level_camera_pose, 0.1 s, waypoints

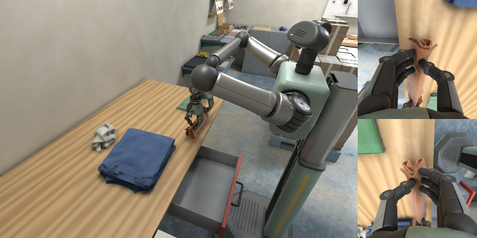R 191 680 1146, 2 100 0, 91 -2 -41, 9, tips 0 -12 143, 23 11 145, 0 15 147, -23 11 145. L 107 681 965, 1 100 -1, -91 2 42, 8, tips 0 12 143, 23 -11 146, 0 -15 147, -23 -10 146. Base. Camera 1635, 2 55 83, 100 -3 0
R548670537502600500591498459009t500500500i500500500m500500500r500500500 L527670491501600499409502542008t500500500i500500500m500500500r500500500 B500500500

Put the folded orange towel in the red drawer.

R559670534502600500590498457001t500508497i500496499m500493497r500498499 L538671488502600499410503543001t500492497i500504499m500507498r500503498 B501500500
